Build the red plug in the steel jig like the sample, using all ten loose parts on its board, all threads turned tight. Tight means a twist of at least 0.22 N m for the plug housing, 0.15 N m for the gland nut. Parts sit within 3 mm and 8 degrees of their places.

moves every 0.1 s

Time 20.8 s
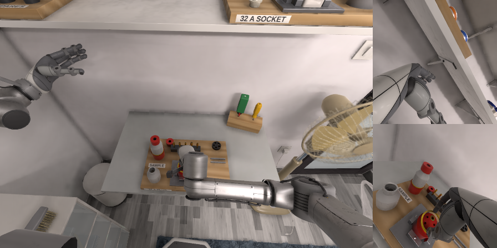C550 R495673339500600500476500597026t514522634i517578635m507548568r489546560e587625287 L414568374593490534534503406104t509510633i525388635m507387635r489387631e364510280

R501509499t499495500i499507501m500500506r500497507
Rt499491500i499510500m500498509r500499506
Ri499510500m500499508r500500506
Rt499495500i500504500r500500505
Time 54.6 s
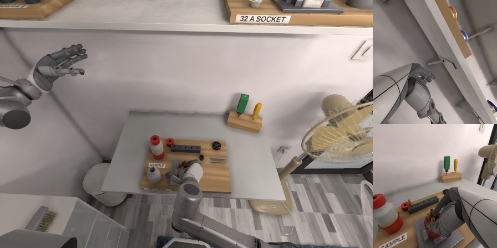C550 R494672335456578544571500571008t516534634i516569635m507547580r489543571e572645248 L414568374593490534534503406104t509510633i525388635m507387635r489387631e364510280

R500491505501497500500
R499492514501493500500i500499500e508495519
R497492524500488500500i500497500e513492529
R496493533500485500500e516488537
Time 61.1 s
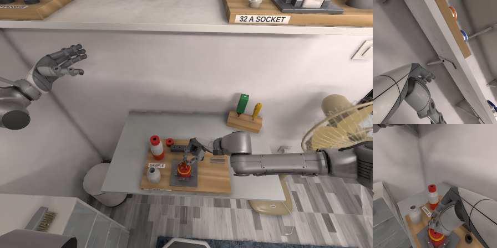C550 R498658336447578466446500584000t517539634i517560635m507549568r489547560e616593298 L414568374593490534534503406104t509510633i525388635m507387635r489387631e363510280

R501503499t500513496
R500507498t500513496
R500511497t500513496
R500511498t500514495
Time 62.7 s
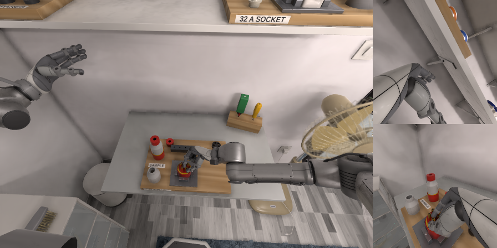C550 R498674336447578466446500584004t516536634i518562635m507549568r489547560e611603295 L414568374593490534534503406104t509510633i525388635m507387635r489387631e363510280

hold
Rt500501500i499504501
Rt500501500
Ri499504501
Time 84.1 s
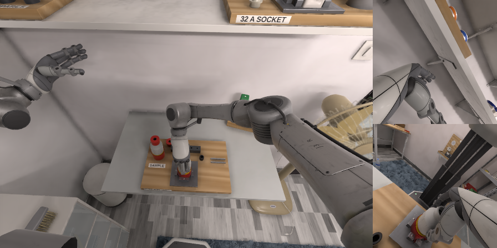C550 R496669338501600500496500400051t513516634i526583635m508584635r489546560e557584324 L414568373594490534534503406104t509510633i525388635m507387635r489387631e364510279

R502502500501563501500t500523496
R502503500501563501500t500523496
R501503500501563501500t500523496
R501503500500562501500t500523496
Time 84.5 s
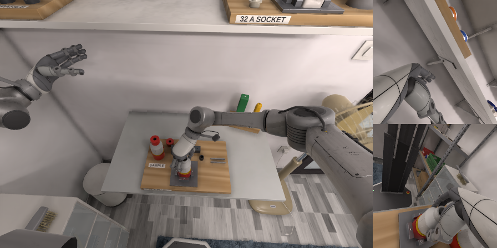C550 R496669338502600500421501439051t513516634i527583635m508584635r489546560e582587320 L414568374594490534534503406104t509510633i525388635m507387635r489387631e364510280

R502503500500558501500t500523496
R501503500501552501500t500523496e518459510
R500502499501541501500t501523496e493438524
R499502498500530501500t501523496m499490498e462425532
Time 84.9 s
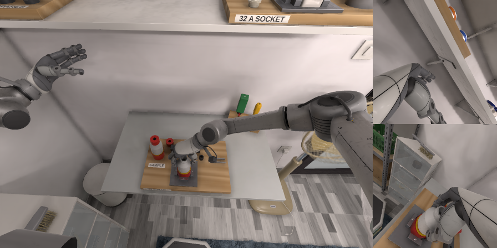C550 R495669338501600500400501506051t513516634i527583635m508584635r489546560e589573324 L414567374594490534534503406104t509510633i525388635m507387635r489387631e363510280

R499502497499525501500t501523496
R501502498500525500500t501523496e416425523
R502501499500526500500t501524496i498490498
R502501500501531499500t501524496e451474503 Le502498501
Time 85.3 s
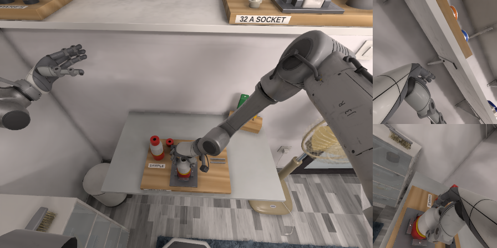C550 R495669337499600499409500540051t513515634i526582635m507583635r489546560e562546332 L414568373593490534535503406104t509510633i525388635m507387635r489387631e364510279

R502502501501535500500t501524496e475493500
R504502501501538499500t501524496e489503499
R502502501501546500500t501524496e501518500
R501502501501556499500t501524496e515536499
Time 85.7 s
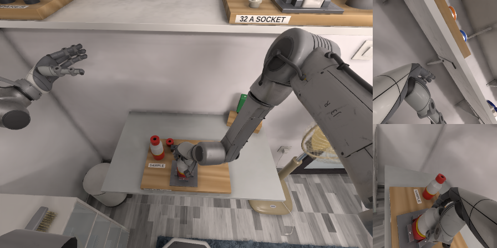C550 R495669338499600499435500576051t513516634i526582635m507583635r489546560e556547332 L414568373594490534534503406104t509510633i525388635m507387635r489387631e364510280

R502502500501561499500t501524496e525561494
R504503499501562498500t501524496e520572489
R504503498501555498500t501524496
R503503498501545499500t501520497i499492499m500493498e495549487
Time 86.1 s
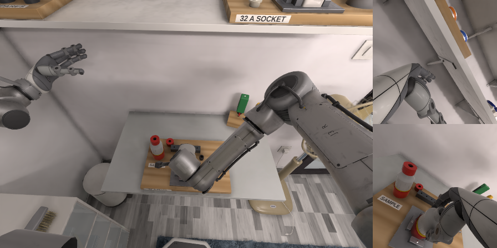C550 R495669339499600499521501598051t513515634i526582635m507583635r489546560e563571329 L414567374594490534534503406104t509510633i525388635m507387635r489387631e364510280

R502502499501528499500t500508499i499496499m500497499
R503501499t500499500i499500500m500500501e501515495
Ri500501500m500500501
Rm500501500
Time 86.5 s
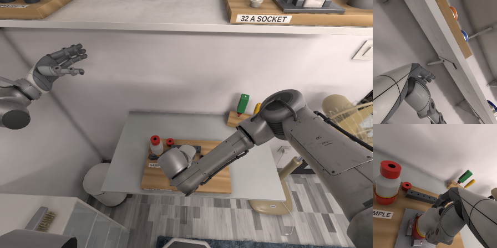C550 R496669339500600500544500590055t512513634i525583635m507584636r489546560e563580326 L414568374593490534534503406104t509510633i525388635m507387635r489387631e364510280

R502501498500489500500t500501500i500501500
R501501498500474500500t500499500i500502500m500503499
R500500499500457500500t499495500i500507500m500506500r500499502e520471507
R501500500500446501500i500507500m500506500r500499506e525461508
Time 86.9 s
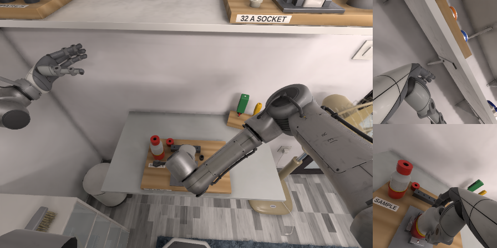C550 R496670338500600500513500599060t512511634i526587635m507588635r489546560e567575327 L414568374593490534534503406104t509510633i525388635m507387635r489387631e364510280

R502500499500439501500t500498500r500499507
R502500498500437501500r500499506e529463503
R501500498500437501500t500501500r500499505
R501500498499438500500r500499504
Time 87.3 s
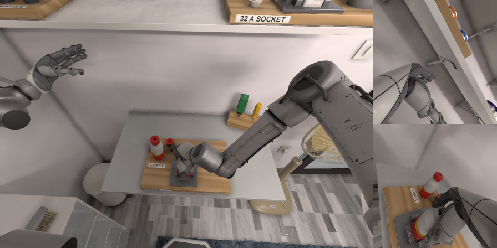C550 R495670338500600501433500574066t512509634i526592635m507592635r489544569e577561329 L414568374594490534534503406104t509510633i525388635m507387635r489387631e364510280

R502500498499438500500
R503500499499438501500
R504500499499437501500
R503500500499437500500
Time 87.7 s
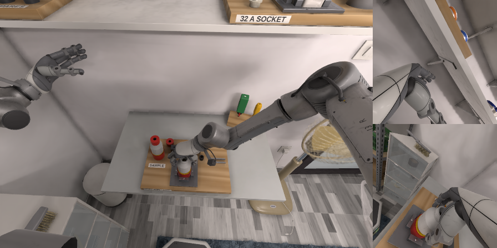C550 R495670338500600501400500496066t512510634i526592635m507592635r489544571e583563327 L414568373593490534534503406104t509510633i525388635m507387635r489387631e364510279

R502500500499437500500
R501500500499438500500
R500500500499438500500
R500499499499438499500
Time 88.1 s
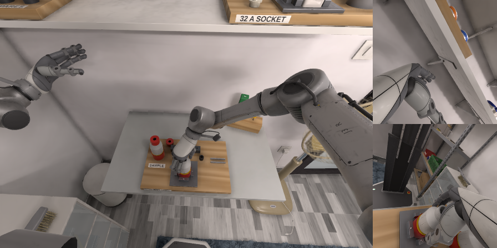C550 R496670338499600501439500421066t512510634i526592635m507592635r489544571e568568329 L414568373593490534535503406104t509510633i525388635m507387635r489387631e364510279

R500499499500438499500
R500499499500437499500e438505496
R500499499500438499500
R500499499500438498500e450500492
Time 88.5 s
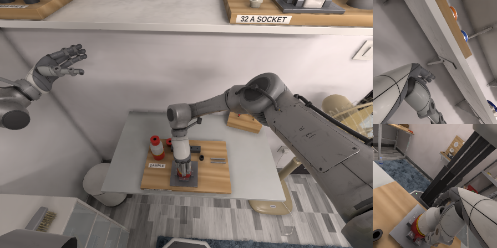C550 R496670338499600500511500401066t512510634i526592635m507592635r489544571e545569328 L414568373593490534534503406104t509510633i525388635m507387635r489387631e364510279

R500500499501437498500e462500492
R500500499501438499500t500501500i500498500m500499500e477505494
R500500500500446499500t501504500i500495500m500496500e490505495
R501500500500456499500t501505500i500494500m500495500e496505498
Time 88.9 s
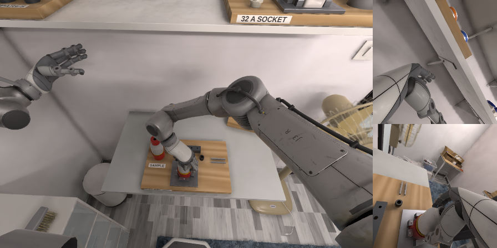C550 R497670338499600500587500451063t512511634i526589635m507590635r489544571e536571326 L414568373593490534534503406104t509510633i525388635m507387635r489387631e365510279

R500501499501472499500t501505500i500495500m500495500
R500501499t500499500i500495500m500495500e498502499
Rt500499500i500495500m500495500
Ri500499500m500501500
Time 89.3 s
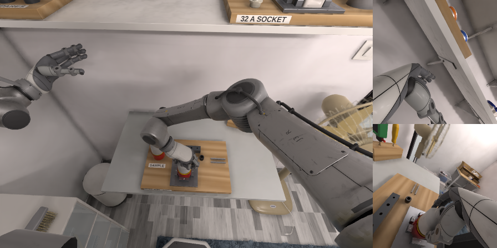C550 R496670338500600500596500473056t512512634i526583635m507585635r489544571e536572325 L414568373593490534534503406104t509510633i525388635m507387635r489387631e364510280

Rt500508500i500498500m500498500r500500499
Rt501517498i499494499m500494498r500500497
Rt501523497i499490499m500489498
R501501499500511500500t501521497i499489499r500500497
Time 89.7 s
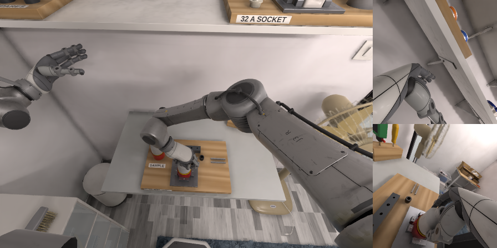C550 R496670338500600500596500472052t513516634i526583635m507585635r489544568e536572325 L414568373593490534534503406104t509510633i525388635m507387635r489387631e364510279

R501501498500526500500t501522496i499487498m500488497r500500497
R501501499500543500500t501522496r500500497
R502501499500555501500t501522496m499488497r500501497
R502501499500560501500t501522496i498488498r500501497
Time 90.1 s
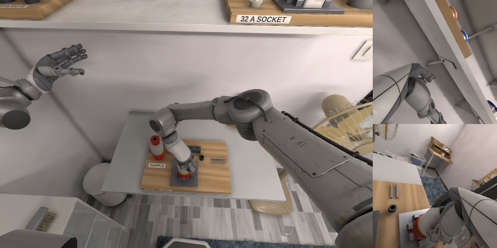C550 R496670338501600500569500427051t513516634i526582635m507584635r489544565e541579325 L414568373593490534534503406104t509510633i525388635m507387635r489387631e364510280

R501501499501561501500t501522496r500501497
R501501499501562500500t501522496r500501497
R501501499500562501500t501522496
R501501499500562501500t501522496r500501498
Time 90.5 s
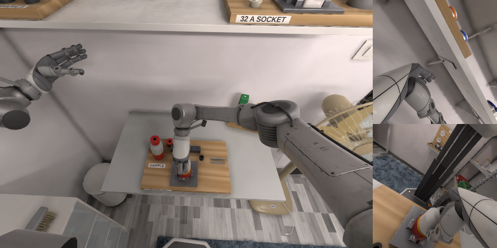C550 R496670338501600500478500402051t513516634i526582635m507584635r489546561e559586324 L414568373594490534534503406104t509510633i525388635m507387635r489387631e364510280

R500501499501562501500t501522496
R501501500501562501500t501522496
R501501500501562501500t501522496
R501501501501560501500t501522496
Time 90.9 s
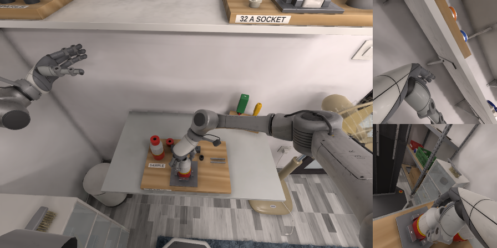C550 R496670338502600499411501454051t513516634i526583635m507584635r489546560e583589319 L414568374594490534534503406104t509510633i525388635m507387635r489387631e364510280

R501502500502557501500t501521496e535475499
R501501500502547501500t500521496e513455514
R501501500501534501500t500522496e491443524
R500502500501524501500t500522496e469434529
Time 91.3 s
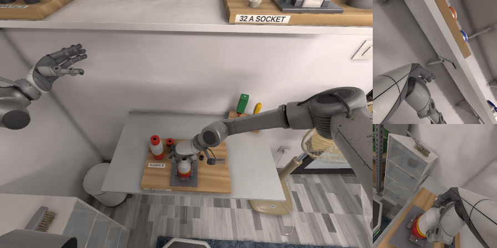C550 R495670338500600499400500509052t513516634i526582635m507584635r489546560e590574323 L414567374594490534534503406104t509510633i525388635m507387635r489387631e364510280

R499502497501520500500t500522496
R500501497500519500500t500522496e415421526
R503500500500519500500t501523496i499490498
R503500500501522499500t501524496m500490498e454470503
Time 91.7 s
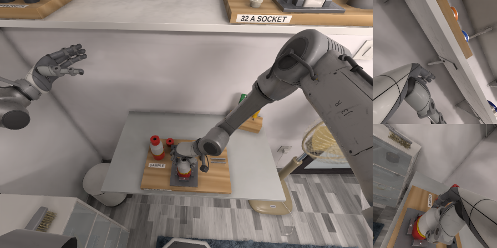C550 R495670338499600498408500540052t513515634i526581635m507583635r489546560e563547332 L414568373593490534535503406104t509510633i525388635m507387635r489387631e365510279

R503500501502527499500t500524496e476488500 Le500500500
R504501500501532499500t500524496e490497500
R504501499501534500500t500524496e494503500
R501501500501541500500t500523496e501514500
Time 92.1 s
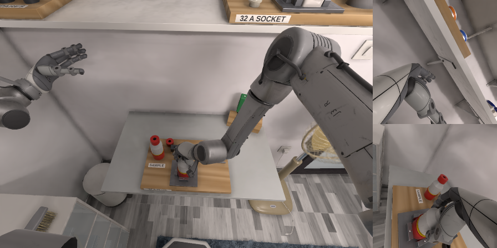C550 R495670339499600499430500572052t513515634i526582635m507584635r489546560e555545332 L414567373594490534534503406104t509510633i525388635m507387635r489387631e363510279

R499502500501552500500t500523496m500489497e515534499
R501502499501559499500t500523496e525560494
R504501498501561498500t500523496e522571489
R504501498500555498500t500524496e504559488
